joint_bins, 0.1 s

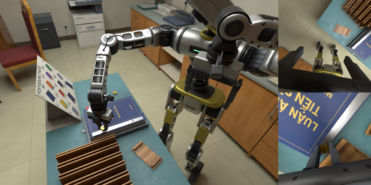R joints 86 41 -110 79 -88 67 -164, 509 -259 92, 0 0 -100, -37 93 0, 25. L joints 129 35 -99 101 -56 98 -115, 383 128 433, 0 0 -100, 0 -100 0, 110. Torso joints 480. Base. Camera 802 208 755, -60 -48 -64, -63 77 1

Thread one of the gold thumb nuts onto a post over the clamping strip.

127 128 128 127 128 127 128 34 128 128 128 128 128 128 128 255 128 128 128 128
